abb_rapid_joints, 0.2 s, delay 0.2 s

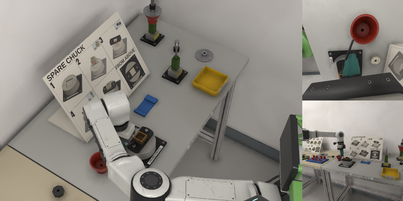R joints -14 94 99 72 -97 -83 48, 851 -238 88, 0 0 -100, 97 -26 0, 0. Torso joints 348. Base. Camera 614 553 1320, 11 -63 -77, -99 -17 0
MoveAbsJ [-13.8,94.1,99.1,72.1,-96.9,-82.6,47.6], vmax, fine, tool0;
g_MoveTo 0.0;
Set_torso [347.9];
Set_base [0.0,0.0,0.0];

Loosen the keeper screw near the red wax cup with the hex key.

MoveAbsJ [-18.3,96.5,99.1,91.3,-96.1,-80.9,34.0], vmax, fine, tool0;
g_MoveTo 0.4;
Set_torso [344.9];
Set_base [0.0,-0.1,-0.1];
